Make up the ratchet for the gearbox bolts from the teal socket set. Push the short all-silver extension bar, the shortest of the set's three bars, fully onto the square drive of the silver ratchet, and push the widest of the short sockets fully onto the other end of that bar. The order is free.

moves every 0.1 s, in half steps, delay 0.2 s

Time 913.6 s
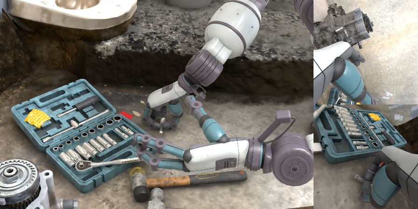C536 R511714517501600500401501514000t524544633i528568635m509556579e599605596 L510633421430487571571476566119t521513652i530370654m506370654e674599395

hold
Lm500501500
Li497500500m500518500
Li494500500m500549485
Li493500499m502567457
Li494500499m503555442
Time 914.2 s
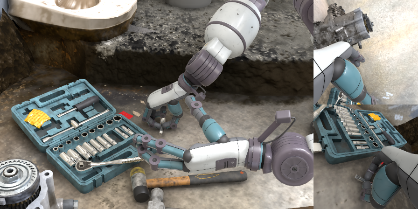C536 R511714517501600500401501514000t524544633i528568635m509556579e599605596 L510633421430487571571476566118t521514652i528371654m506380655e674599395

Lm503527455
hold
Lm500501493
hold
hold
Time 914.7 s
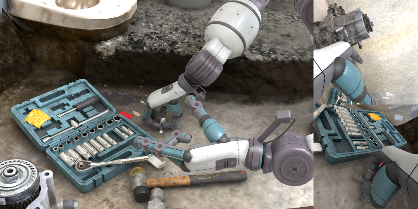C536 R511714517501600500401501514000t524544633i528568635m509556579e599605596 L510633421430487571571476566085t521514652i521371653m509445595e674599395

hold
Rt501502500i500497499 L503508513493504499500t500498501i500509502
R500502500t500501500i500499500 L507514526488508498500t500494501i500513502
R500500500t500499500i500501500 L512522539483514496500t500491501i500515501
R500498500 L515526548477516497500t500489501i500512500
R500494500t500499500i500501500 L515528554474518497500t500489501i500511500
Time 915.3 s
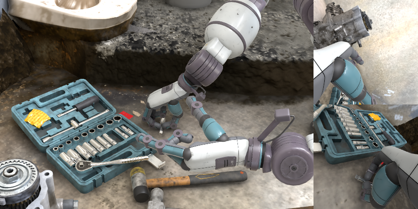C536 R511714517501600500401501514000t524544633i528568635m509556579e599605596 L511634424432491573573478565080t521512652i521379654m508445593e673598394

R500486500t500499500i500501500 L516528557475518495500i500510497
R496470502500504500500t500496500i499504500m500500501 L515528554475520495500t500496499i501511492
R491452505500508500500t500493500i499509500m500499506e496492515 L517528555474520497500t500494499i502510486
R483430505500514500500t500490501i498512500m500498509e493490518 L517530555473518496500t500491500i503509484
R478414505500518500500t500491502i499511500m500498509e494492513 L516528557473518496500t500491499i503509489
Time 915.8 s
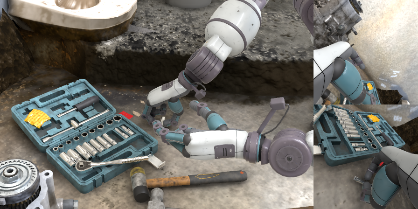C536 R510710518501600500401501515000t524542633i528570635m509556579e600605597 L516643439445510583582489556056t522498654i522398651m508445593e671596386

R469410503500524500500t500495500m500500507e493498502 L514528555475520495500t500491494i502509495
R461418504502528501500t500499499i499503500m500501505e486504486 L516530557475520495500t501489486i501510499
R449440499502532501500e479512465 L516530557474518494500t502489481i501510500
R440464498502534501500m500500502e472520446 L516528557473518496500t502490485i501505500
R435486494501534498500e466522434 L514528555474520497500t501491492i501505500
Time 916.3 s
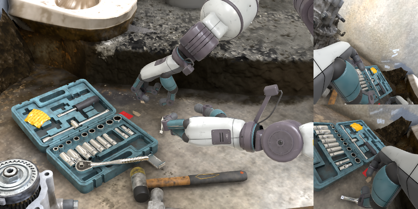C536 R503689519500600499406500533016t524532634i526584635m509554591e598604599 L521652454460532586590499543034t522484648i525414636m508445593e664594379

R431498493503534500500e460520426 L514528558475520495500t500490498
R431504493502536501500e458518422 L510530560474518494500
R434508492502534501500e458514425 L508532563473520496500t500493500
R447524495502526501500e463510434 L502536564474520494500t500498500
R463538495502520501500e472506446 L497540564475518495500t500498500
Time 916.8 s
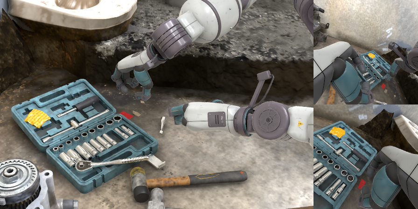C536 R486685518500600500421500561016t524533633i525584635m509554593e589608582 L526661470475554580596504527014t524468634i527422636m508445593e652594373

R480542499 L490544566474518497500t500497500
R493536499 L483546571473520496500t501500499i500501499e388514507
R500522500 L476550573474520494500t501497498i500504498m500501497e378514517
L471554574475520495500t500498500i499500500m500501500e383518533
L468556577475518495500t500498500i500501500m500501500e386520549
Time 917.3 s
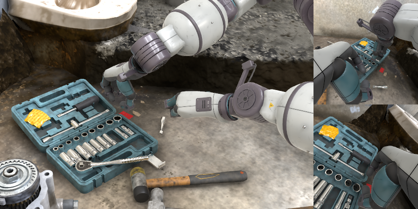C536 R477693518500600501431499573016t524533633i525584635m509554593e582610570 L525673488490573568599506509010t524464634i527422635m508445593e629598373

L465556577474518494500i500498501m500500502
L465558575475518495500
L464560569477516497500
L468562552484510497500
L473562533e463512558
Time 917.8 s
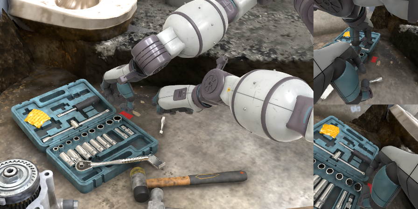C536 R477694517499600501431499573016t524533633i525584635m509554593e582610570 L517690508503587550600502491007t524462633i527423635m508446593e600603387

L482554516
L487536510
L493520505
hold
hold
